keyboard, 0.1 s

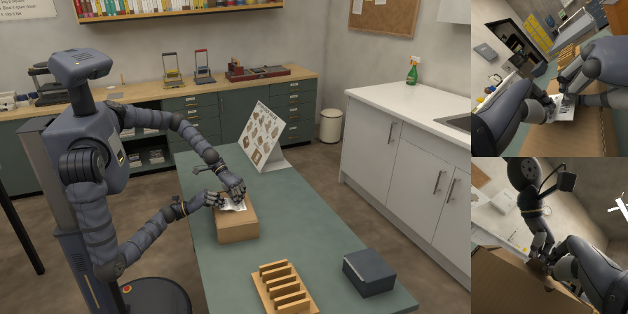R -105 753 1025, 90 42 13, 41 -91 7, 0, tips 15 40 125, 21 52 126, 4 52 125, -13 47 121, -27 49 110. L -47 768 1042, 23 94 -26, -61 35 71, 0, tips 13 -48 121, 20 -52 126, 5 -50 125, -13 -51 122, -27 -53 109. Base. Camera 1664, -3 47 88, 100 6 0

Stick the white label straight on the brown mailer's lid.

R> thumb 0 -4 0 index 0 3 1 L> f3 thumb -1 8 3 index 1 -5 2 middle -1 -2 1
